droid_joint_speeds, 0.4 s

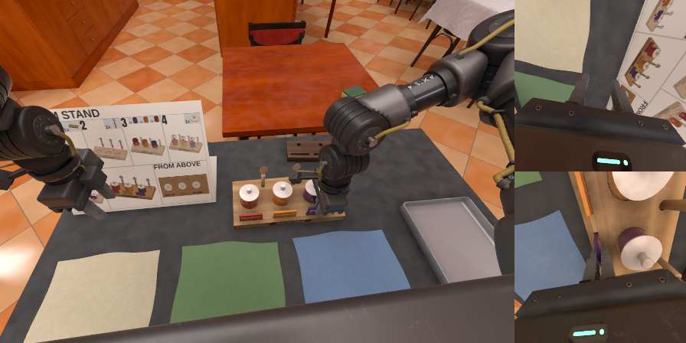R joints 101 29 -118 134 -67 -8 102, 377 -212 56, 0 0 -100, 100 -3 0, 5. L joints 121 46 -117 137 -72 12 -94, 389 297 171, 0 0 -100, 100 -3 0, 40. Torso joints 658. Base. Head -7 53. Camera 124 -9 586, 60 -7 -80, -12 -99 0

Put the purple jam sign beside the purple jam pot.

[-0.05, 0.00, -0.01, -0.03, 0.01, -0.04, -0.03, 0.95, 0.00, 0.00, 0.00, 0.00, 0.00, 0.00, 0.00, 0.64, 0.000, 0.000, 0.000, 0.000, 0.00, 0.00]
